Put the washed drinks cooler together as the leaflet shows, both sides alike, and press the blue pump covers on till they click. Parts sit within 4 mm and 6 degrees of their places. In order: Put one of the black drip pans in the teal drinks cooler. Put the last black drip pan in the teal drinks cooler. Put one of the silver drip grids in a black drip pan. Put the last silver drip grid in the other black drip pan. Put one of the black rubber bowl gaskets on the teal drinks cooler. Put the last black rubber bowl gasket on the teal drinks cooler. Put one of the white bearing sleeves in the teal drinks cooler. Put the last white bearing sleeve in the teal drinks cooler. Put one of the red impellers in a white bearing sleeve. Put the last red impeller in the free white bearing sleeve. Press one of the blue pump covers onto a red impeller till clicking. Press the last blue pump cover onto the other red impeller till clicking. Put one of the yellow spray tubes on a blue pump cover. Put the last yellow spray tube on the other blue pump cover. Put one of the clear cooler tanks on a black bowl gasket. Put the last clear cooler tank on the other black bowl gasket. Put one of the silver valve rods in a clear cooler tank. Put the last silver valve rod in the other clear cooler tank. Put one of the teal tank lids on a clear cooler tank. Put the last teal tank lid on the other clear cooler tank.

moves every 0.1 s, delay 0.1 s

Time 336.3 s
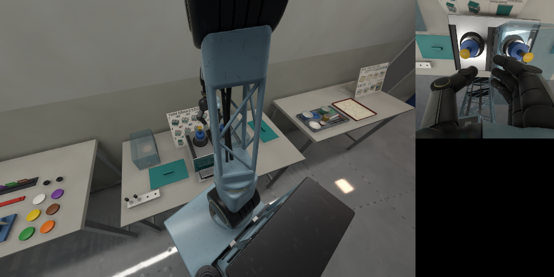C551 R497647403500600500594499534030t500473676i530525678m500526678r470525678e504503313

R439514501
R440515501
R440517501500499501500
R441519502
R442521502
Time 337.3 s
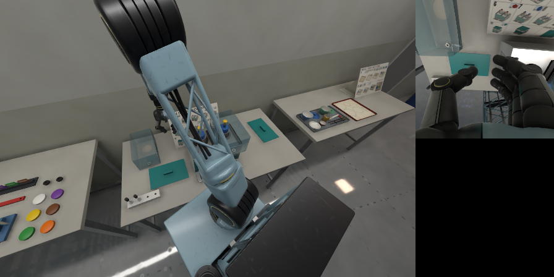C551 R432668405501600500593499536030t500473676i530525678m500526678r470525678e470518328

R442523503501499501500
R443523503
R443523503
R443524503
R444526503500499501500
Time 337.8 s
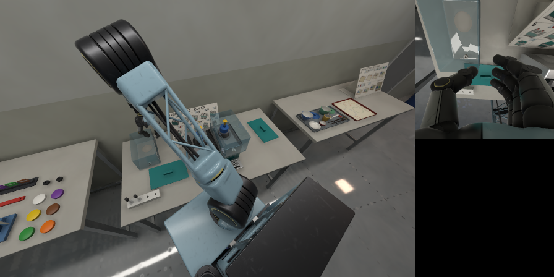C551 R398682406501600500593499537030t500473676i530525678m500526678r470525678e445536334

R449530503
R455535503
R470534502
R484528502
R495515502
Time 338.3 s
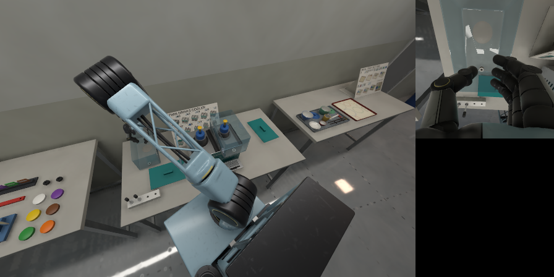C551 R379698407501600500593499538030t500473676i530525678m500526678r470525678e433551338

hold
R501500501
hold
hold
hold
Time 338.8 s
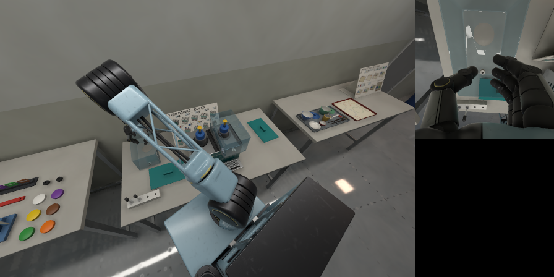C551 R377700408500600500593500538030t500473676i530525678m500526678r470525678e431554339

hold
hold
R501500500
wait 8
R499511499
R498524499
R498537499
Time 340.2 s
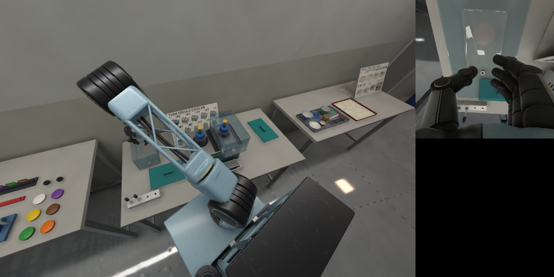C551 R377703407500600500593500538030t500473676i530525678m500526678r470525678e430554339

R499543500
R500542500
R500536500
R500526500
R501518500
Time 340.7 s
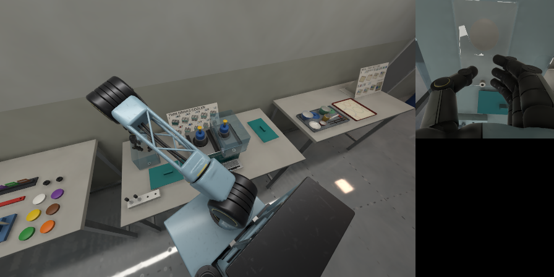C551 R377725407500600500593500538030t500473676i530525678m500526678r470525678e424570345

R501509500
R500503500
hold
hold
Rt500481500i500511500m500511500r500511500
hold
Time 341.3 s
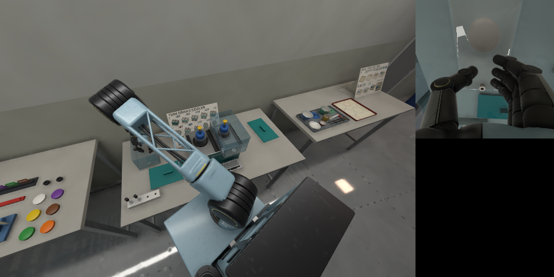C551 R377728407500600500593500538030t500472676i530525678m500526678r470526678e423571346

Rt500483500i500511500m500511500r500511500
Ri500509500m500509500r500508500
Rt500494500i500512500m500512500r500507500
Rt500490499r500511499
Rt500486498i500511499m500512499r500512499
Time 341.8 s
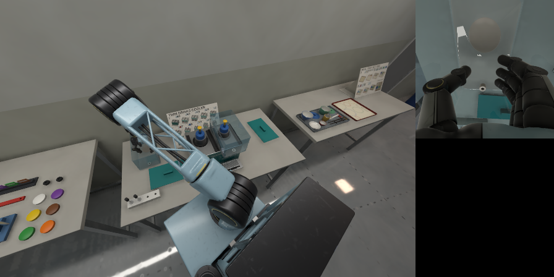C551 R377728407500600500593500538055t500458676i530536678m500536678r470536678e423571346

Rt500481498i500511499r500512499
Ri500510499
Rr500513500
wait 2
R500493500
R500487500
R500481500
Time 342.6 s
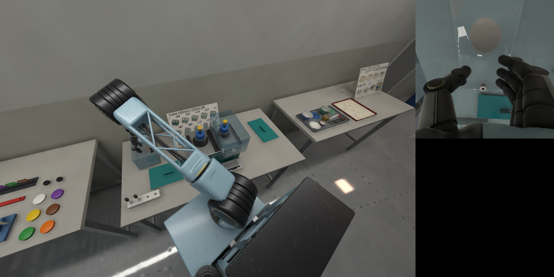C551 R377727407500600500593501538056t500458677i530536678m500537678r470539679e424570346

R500478500
R500484500
hold
hold
R500498500500499500500
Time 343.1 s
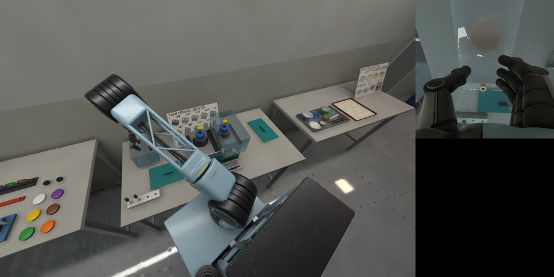C551 R377720407500600500593500538056t500458677i530536678m500537678r470539679e425566344

R500497500
hold
R502496500
R511487497
R522476495
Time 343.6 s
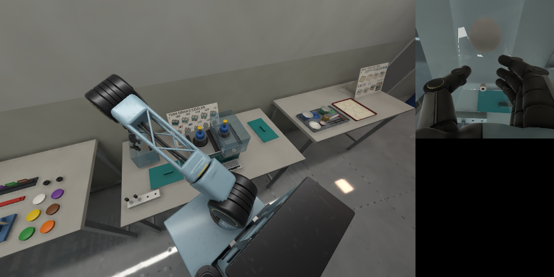C551 R377720407500600500592500538056t500458677i530536678m500537678r470539679e425566344

R532467493500501500500
R537462492500501500500
R538461492
R538461492
R539461492500501499500
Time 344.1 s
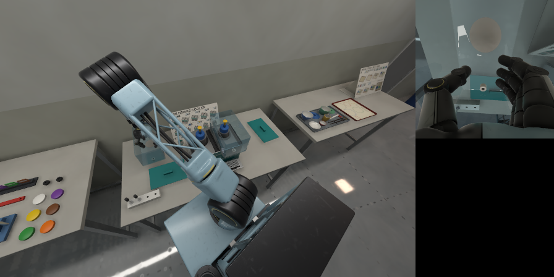C551 R393704404499600500593500538056t500458677i530536678m500537678r470539679e437547339

R539461492
R538460491
R538461492499501500500
R539461492
R539461491
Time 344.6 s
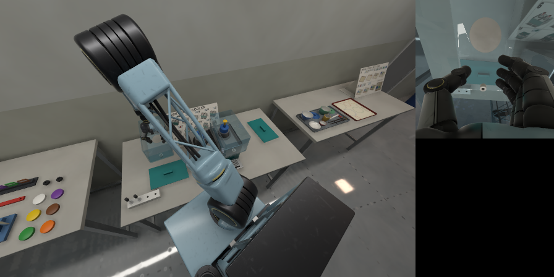C551 R414683399499600501593501536056t500458677i530536678m500537678r470539679e454528331

R538461491
R538461491500501499500
R538461492
R538461492
R538461491
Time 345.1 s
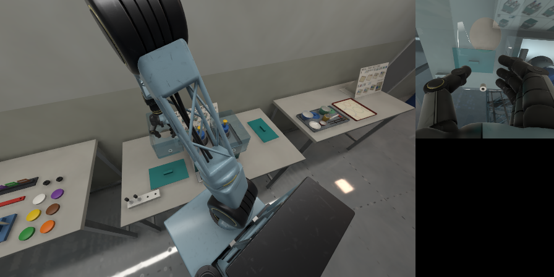C551 R434663394499600501594501535056t500458677i530536678m500537678r470539679e473513319

R539462492
R540463493500501500500
R541465493
R543466494499501499500
R545469495499501499500
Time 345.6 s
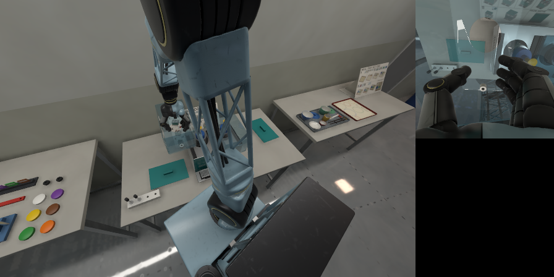C551 R455644390498600501594501535056t500458677i530536678m500537678r470539679e496503306

R547473497
R550477498
R551486500
R548496501500501499500
R534511501
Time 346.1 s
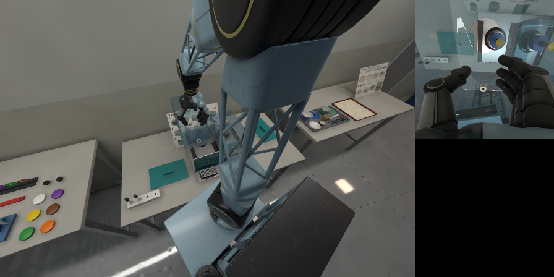C551 R481631388498600501594501534056t500458677i530536678m500537678r470539679e516500296

R518523501
R507531501
R502531501
R501530499
R500530499
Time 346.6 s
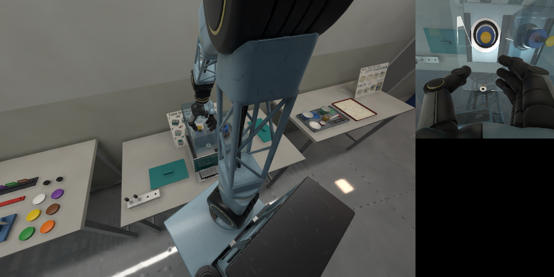C551 R491644388499600500594501533056t500458677i530536678m500537678r470539679e511501301

R500528500
R501523500
R501512500
hold
hold
